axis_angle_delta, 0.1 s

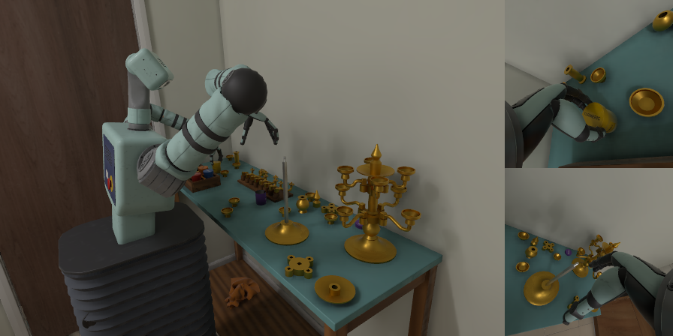R 360 -195 334, 0 -1 -100, 82 -57 1, 81, tips 13 -10 103, 18 89 104, 3 90 105. L 502 491 59, -9 -5 -99, -91 -40 10, 42, tips 12 -12 104, 18 -67 105, 3 -67 105. Base. Camera -121 -992 580, 46 82 -33, 86 -51 -6

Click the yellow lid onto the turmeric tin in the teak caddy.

right position: -0.1 0.0 0.0; thumb: 0.0 0.0 0.0
left position: -0.1 0.0 -0.9; rotation: 0.36 -0.93 -0.01 4.6; gripper: 2.7; thumb: 0.1 -2.2 -0.5; index: -0.1 1.5 -0.3; middle: 0.0 0.8 -0.2
